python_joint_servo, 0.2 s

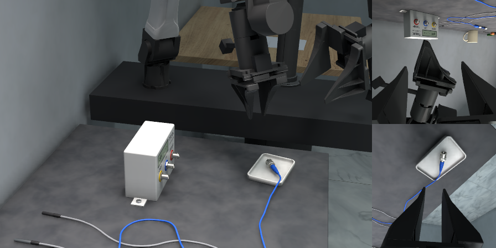R joints 44 12 103 46 86 17, 304 -35 125, 19 26 -95, -46 87 15, 24. L joints 46 -43 163 -9 83 4, 249 73 158, 56 -75 -35, 77 63 -10, 75. Camera 1275 49 564, -88 -20 -44, -23 97 1
right.servo_j([0.760, 0.209, 1.799, 0.809, 1.508, 0.304])
right.gripper.move(0.024)
left.servo_j([0.797, -0.757, 2.839, -0.155, 1.449, 0.064])
left.gripper.move(0.075)

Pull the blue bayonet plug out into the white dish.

finish()
